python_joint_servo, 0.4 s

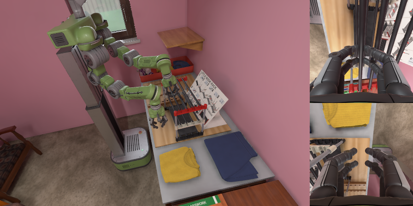R joints 44 -26 82 55 124 142 -101, 359 -466 240, 0 0 -100, -100 -3 0, 18, tips 19 -17 147, 18 17 147, -18 17 146, -18 -17 146. L joints -53 63 2 39 126 125 9, 497 -294 320, 17 4 -98, 98 4 17, 6, tips 18 10 146, 18 -12 146, -18 -12 146, -18 10 146. Torso joints 831. Base. Camera 323 -1078 952, 4 75 -66, 98 -17 -13
right.servo_j([0.763, -0.460, 1.429, 0.958, 2.165, 2.487, -1.767])
right.gripper.move(0.018)
right.move_thumb(0.019, -0.017, 0.147)
right.move_index(0.018, 0.017, 0.147)
right.move_middle(-0.018, 0.017, 0.146)
right.move_ring(-0.018, -0.017, 0.146)
left.servo_j([-0.931, 1.108, 0.041, 0.680, 2.207, 2.188, 0.165])
left.gripper.move(0.006)
left.move_thumb(0.018, 0.010, 0.146)
left.move_index(0.018, -0.012, 0.146)
left.move_middle(-0.018, -0.012, 0.146)
left.move_ring(-0.018, 0.010, 0.146)
torso.move(0.831)
base.move(0.000, 0.000, 0.000)

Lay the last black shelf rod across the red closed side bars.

right.move_index(0.018, 0.017, 0.146)
right.move_middle(-0.018, 0.016, 0.146)
left.servo_j([-0.923, 1.046, 0.065, 0.745, 2.225, 2.188, 0.162])
left.gripper.move(0.000)
left.move_thumb(0.018, -0.002, 0.140)
left.move_index(0.018, 0.008, 0.137)
left.move_middle(-0.018, 0.007, 0.137)
left.move_ring(-0.018, -0.008, 0.138)
